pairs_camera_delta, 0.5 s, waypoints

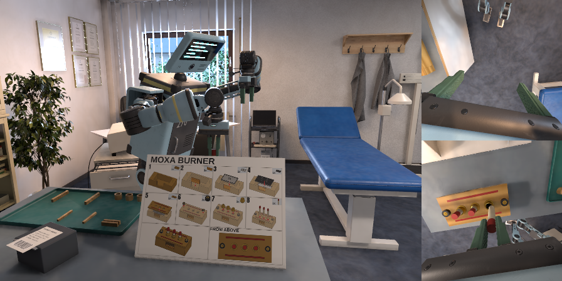R 12 46 1167, 0 98 22, -100 -2 8, 17. L 186 -204 1572, 1 98 21, 47 -19 86, 110. Base. Camera 512, -1 -98 -21

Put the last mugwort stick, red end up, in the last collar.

R: position x=+8 y=+2 z=-2 rotation rx=-0.2 ry=+0.1 rz=-0.8 grip=-5 | L: position x=-1 y=+0 z=+0 rotation rx=+0.0 ry=+0.1 rz=-0.1 | base forward=+1 left=+0 turn_left=+0.0
